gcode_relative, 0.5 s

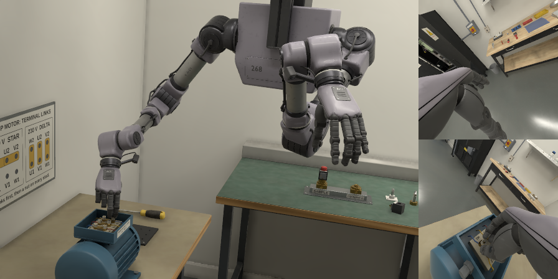R 348 -403 225, 0 -2 -100, 84 54 -1, 13, tips 15 33 124, 22 61 125, 5 61 125, -11 40 66, -27 38 59. L 564 263 599, 0 0 -100, -80 -61 0, 96, tips 15 12 123, 26 -105 124, 5 -106 125, -16 -106 122, -40 -102 103. Base. Camera 1638 436 883, -89 -37 -26, -40 91 7

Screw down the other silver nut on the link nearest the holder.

T1 G91 G1 X1.5 Y-0.3 Z-0.3 A0.3 B-0.1 C49.2 S13.1
